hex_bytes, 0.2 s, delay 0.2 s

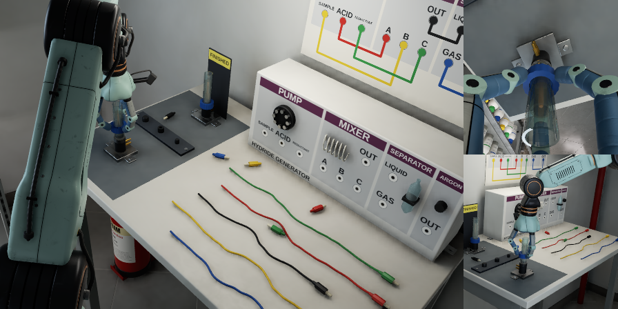R -230 689 990, 1 100 1, -11 1 -99, 34, tips 0 -25 146, 22 13 146, -22 13 146. Base. Camera 1641, 5 61 79, 100 -8 0

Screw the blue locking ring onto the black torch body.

8047FD871800800800DD9800800800800800800800800800800800800
